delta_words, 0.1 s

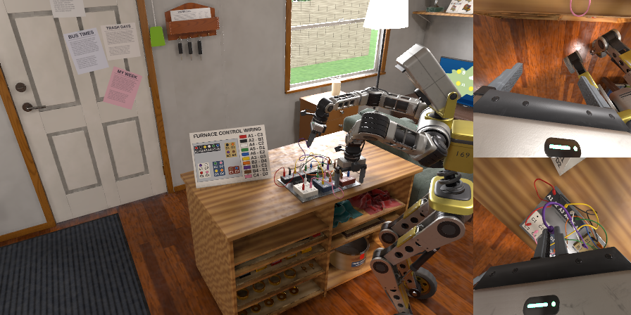R 330 744 1598, -33 94 4, 13 0 99, 10. L 459 820 1328, 0 100 0, 97 0 26, 110. Base. Camera 990, -2 45 89, 100 5 0

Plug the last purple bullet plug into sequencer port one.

R left 31 down 14 near 38 tipaway 2 cw 5 tipleft 7 close 10 B500500500
